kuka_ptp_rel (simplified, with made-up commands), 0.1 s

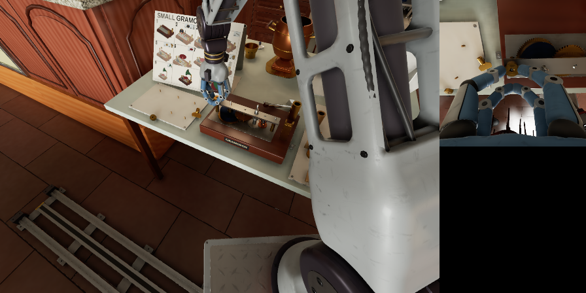R joints -17 38 94 0 49 137, 871 179 110, -2 0 -100, -50 -87 1, 19, tips 18 -18 146, 18 16 146, -18 5 145, -18 -5 145. Torso joints 339. Base. Head -3 53. Camera 310 187 554, 61 -3 -79, -4 -100 0

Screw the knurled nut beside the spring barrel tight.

PTP_REL {A1 -0.21, A2 0.29, A3 -0.60, A4 -0.49, A5 0.52, A6 4.19}
GRIP(3.2)
